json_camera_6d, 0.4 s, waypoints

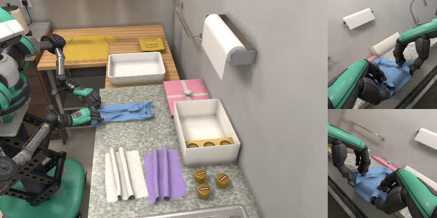R -351 55 1299, 38 38 84, 75 -67 -3, 24, tips 15 25 124, 21 62 125, 4 65 125, -12 63 122, -28 90 109. L -369 -4 1368, 46 83 31, -83 28 47, 23, tips 15 -25 125, 21 -63 125, 4 -63 126, -13 -63 122, -27 -64 109. Base. Camera 890, 0 -77 -64
{"right": {"position": [-0.351, 0.055, 1.299], "rotation": [-0.549, -0.640, 0.537, 0.746, -0.665, -0.031], "gripper": 0.024, "thumb": [0.015, 0.025, 0.124], "index": [0.021, 0.062, 0.125], "middle": [0.004, 0.065, 0.125], "ring": [-0.012, 0.063, 0.122], "little": [-0.028, 0.090, 0.109]}, "left": {"position": [-0.369, -0.004, 1.368], "rotation": [-0.304, 0.477, -0.824, -0.834, 0.284, 0.472], "gripper": 0.023, "thumb": [0.015, -0.025, 0.125], "index": [0.021, -0.063, 0.125], "middle": [0.004, -0.063, 0.126], "ring": [-0.013, -0.063, 0.122], "little": [-0.027, -0.064, 0.109]}, "base": [0.000, 0.000, 0.000]}

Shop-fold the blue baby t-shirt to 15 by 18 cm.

{"right": {"position": [-0.348, 0.049, 1.299], "rotation": [-0.536, -0.646, 0.544, 0.752, -0.658, -0.039], "gripper": 0.011, "thumb": [0.015, 0.031, 0.124], "index": [0.021, 0.054, 0.125], "middle": [0.004, 0.057, 0.125], "ring": [-0.012, 0.054, 0.122], "little": [-0.027, 0.090, 0.109]}, "left": {"position": [-0.364, -0.006, 1.363], "rotation": [-0.289, 0.480, -0.829, -0.838, 0.292, 0.461], "gripper": 0.006, "thumb": [0.015, -0.035, 0.125], "index": [0.021, -0.055, 0.125], "middle": [0.004, -0.054, 0.126], "ring": [-0.013, -0.055, 0.122], "little": [-0.028, -0.056, 0.109]}, "base": [0.000, 0.000, 0.000]}
